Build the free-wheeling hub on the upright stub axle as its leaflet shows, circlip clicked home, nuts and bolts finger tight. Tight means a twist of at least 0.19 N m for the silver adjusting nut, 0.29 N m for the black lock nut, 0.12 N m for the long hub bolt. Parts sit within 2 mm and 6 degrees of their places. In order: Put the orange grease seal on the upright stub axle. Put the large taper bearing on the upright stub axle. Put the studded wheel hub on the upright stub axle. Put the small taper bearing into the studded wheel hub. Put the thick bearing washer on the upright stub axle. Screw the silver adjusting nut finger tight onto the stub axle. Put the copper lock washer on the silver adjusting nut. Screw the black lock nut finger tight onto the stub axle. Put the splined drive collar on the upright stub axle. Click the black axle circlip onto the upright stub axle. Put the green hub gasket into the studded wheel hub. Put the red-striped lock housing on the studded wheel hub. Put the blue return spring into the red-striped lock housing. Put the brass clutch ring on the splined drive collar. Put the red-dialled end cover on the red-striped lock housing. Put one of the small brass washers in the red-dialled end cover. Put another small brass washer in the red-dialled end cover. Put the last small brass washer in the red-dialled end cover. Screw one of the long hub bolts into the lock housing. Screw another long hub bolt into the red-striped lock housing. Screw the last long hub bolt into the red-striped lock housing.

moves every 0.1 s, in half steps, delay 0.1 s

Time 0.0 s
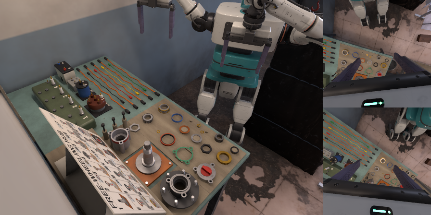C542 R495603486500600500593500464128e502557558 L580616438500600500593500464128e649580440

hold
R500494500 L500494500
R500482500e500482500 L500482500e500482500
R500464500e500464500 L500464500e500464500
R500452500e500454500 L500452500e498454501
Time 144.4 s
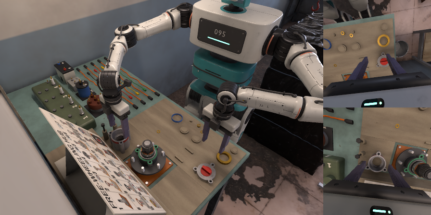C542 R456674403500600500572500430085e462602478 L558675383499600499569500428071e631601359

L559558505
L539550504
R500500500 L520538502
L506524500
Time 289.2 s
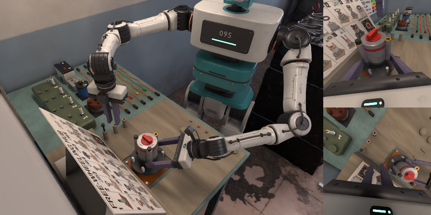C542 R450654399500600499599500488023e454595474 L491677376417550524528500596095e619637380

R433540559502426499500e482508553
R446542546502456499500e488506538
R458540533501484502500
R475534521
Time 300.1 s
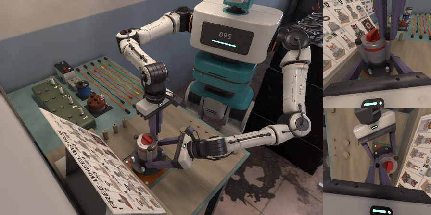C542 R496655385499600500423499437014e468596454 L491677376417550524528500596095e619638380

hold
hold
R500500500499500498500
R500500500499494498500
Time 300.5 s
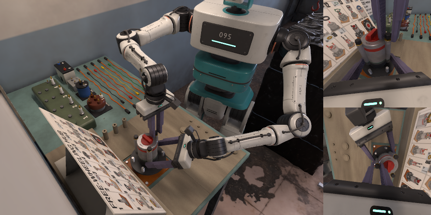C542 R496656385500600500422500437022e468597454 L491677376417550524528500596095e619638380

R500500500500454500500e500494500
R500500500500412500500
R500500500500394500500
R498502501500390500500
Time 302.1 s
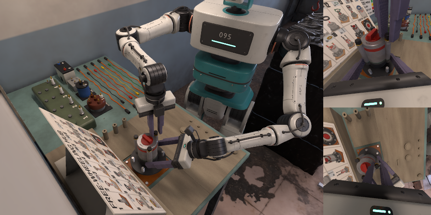C542 R496655385500600500584500555022e467593454 L491677376417550524528500596095e619638380

R500502500500390500500
R499500498500390500500
R500500500500390500500e500496500
R500500500500390500500
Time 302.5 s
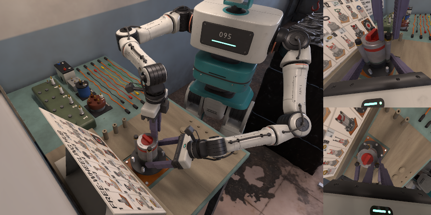C542 R496656385500600500516500599022e467594454 L491677376417550524528500596095e619638380

R498500501498390501500
R500500500498388501500e498494501
R499500498500388500500
R499500498500394500500
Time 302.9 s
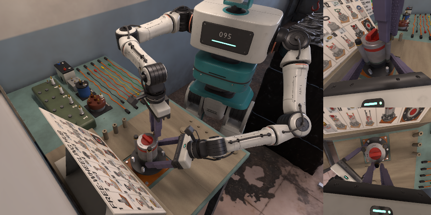C542 R496655385500600500445500584022e467593454 L491677376417550524528500596095e619638380

R500500500500412500500
R500500500500432500500
R500500500500462500500
hold
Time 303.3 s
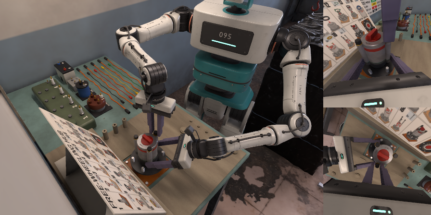C542 R496655385500600500407500537022e467593454 L491677376417550524528500596095e619638380

hold
R498502501500500500485
hold
R500500500
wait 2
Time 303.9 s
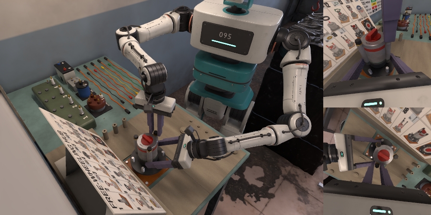C542 R496655385500600500407500536022e467593454 L491677376417550524528500596095e619638380

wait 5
R499496498
hold
hold
R499496498500546500500e500492500
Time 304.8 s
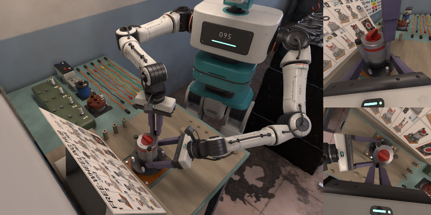C542 R496655385500600500407500536014e467593454 L491677376417550524528500596095e619638380

R499496498500590500500
R499496498500606500500
R498496501500606500500
R498496501500606500500e498494501
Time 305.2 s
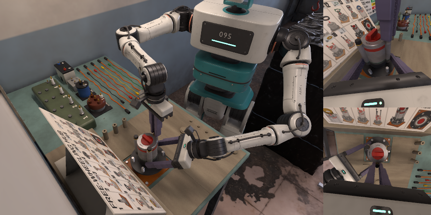C542 R496655385500600500455500589014e467593454 L491677376417550524528500596095e619638380

R498496501500606500500
R498496501500608500500
R498496501500608500500
R498496501500606500500
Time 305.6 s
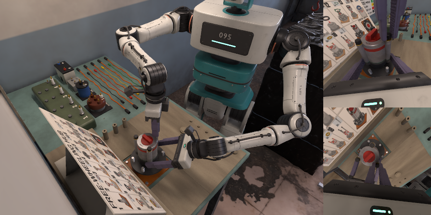C542 R496655384500600500533500594014e467593454 L491677376417550524528500596095e619639380

R498496501500606500500e500496500
R499496503500606500500
R499496503500608500500
R499496503502608499500
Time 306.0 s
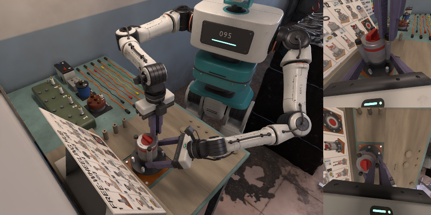C542 R496655384500600499591500541014e467594454 L491677376417550524528500596095e619638380

R499496503502606499500e501494497
R499496503502606499500
R499496503502606499500
R501496502502606499500
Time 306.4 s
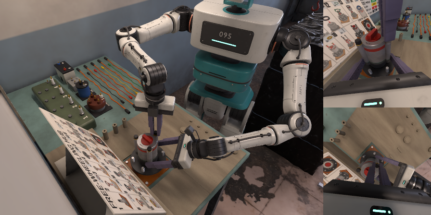C542 R496655384500600500593500463014e467594454 L491677376417550524528500596095e619638380

R501496502500608500500e501498497
R501496502500608500500
R501496502500606500500
R501496502500606500500
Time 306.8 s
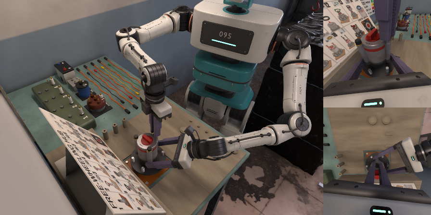C542 R496656384500600500537500407014e467595454 L491677376417550524528500596095e619638380

R503496501499606498500e498496501
R503496501499606498500
R503496501500606500500
R503496501500606500500
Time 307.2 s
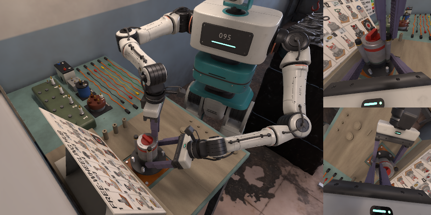C542 R496656385500600500459500409014e467595454 L491677376417550524528500596095e620639380

R502496499499600498515
R502496499499562498508
R502496499500522500500
hold
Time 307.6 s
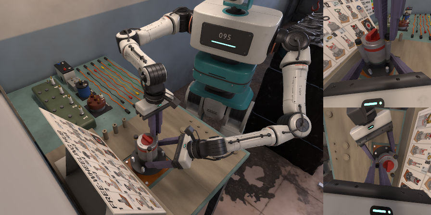C542 R496655385500600500422500438019e468596454 L491677376417550524528500596095e619639380

R500496500
hold
R498502501500492500500
R498502501500454500500e499496503
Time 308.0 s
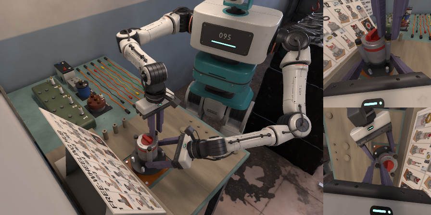C542 R496655385500600500423500436022e468596454 L491677376417550524528500596095e619639380

R500502500500412500500
R500502500500394500500
R500502500500390500500e498494501
R500500500500390500500
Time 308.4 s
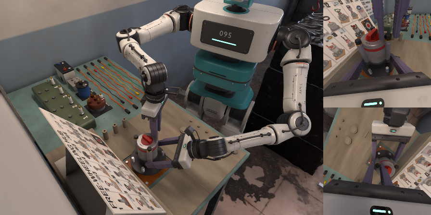C542 R496655385500600500486500401022e467595454 L491677376417550524528500596095e619638380

R500498500500390500500
R499500498502388499500
R497500499500388500500e501496497
R500500500500390500500
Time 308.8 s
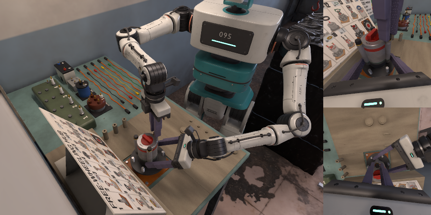C542 R496655385500600500564500423022e467594454 L491677376417550524528500596095e619638380

R500500500500390500500
R500502500500390500500e498492501
R500500500500390500500
R498500501501390502500
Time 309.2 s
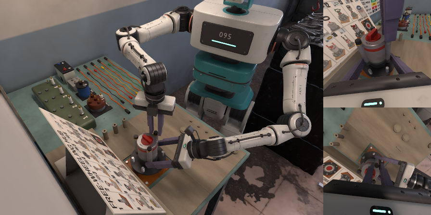C542 R496655385500600500600500495022e467593454 L491677376417550524528500596095e619639380

R500500500500390500500
R500500500500390500500
R497500499500390500500e500492500
R499502498500388500500
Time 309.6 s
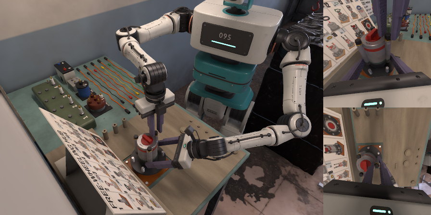C542 R496655385500600500571500571022e467593454 L491677376417550524528500596095e619638380

R500500500500388500500
R500502500500390500500
R499500498498390501500e498494501
R500500500500390500500
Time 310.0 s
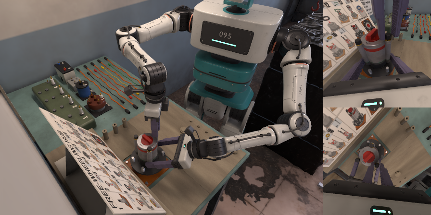C542 R496655385500600500495500600022e467593454 L491677376417550524528500596095e619638380

R500500500500390500500
R499500498500390500500
R498500501500392500500e500498500
R500500500500410500500
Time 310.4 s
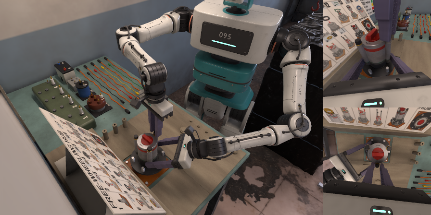C542 R496655385500600500423500564022e467593454 L491677376417550524528500596095e619638380

R500502500500434500500
R500502500500464500500
R500500500500488500500
hold
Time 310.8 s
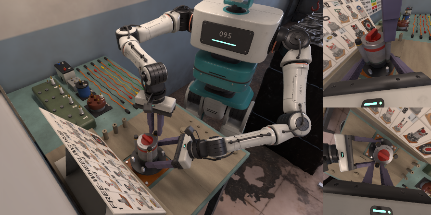C542 R496655385500600500407500537022e467593454 L491677376417550524528500596095e619638380

R499500498500500500485
hold
hold
hold
hold
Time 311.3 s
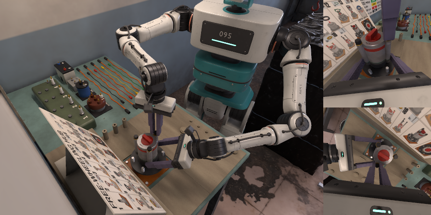C542 R496655385500600500407500537014e467593454 L491677376417550524528500596095e619638380

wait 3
R500500500500544500500
R500500500500590500500e497496503
R500500500500606500500
R500500500500606500500
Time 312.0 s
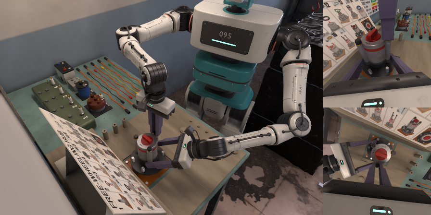C542 R496655385500600500431500572014e467592454 L491677376417550524528500596095e619639380

R500500500500606500500
R500500500500606500500e499498503
R500500500500608500500
R498500501500608500500
